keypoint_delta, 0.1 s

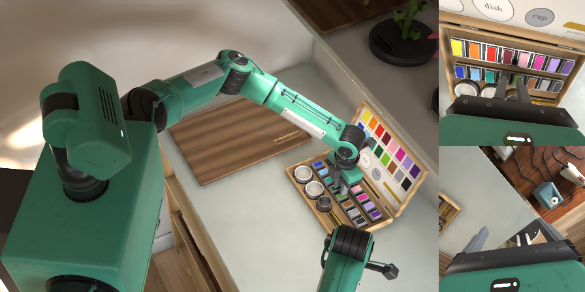R 222 1276 622, -1 100 0, -12 0 -99, 110. L 302 1466 1048, 0 100 -1, 43 -1 -90, 22. Camera 1509, -3 77 64, 100 4 0

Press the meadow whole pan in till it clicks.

R496497499501501501501501501 L497494500500500500500500500
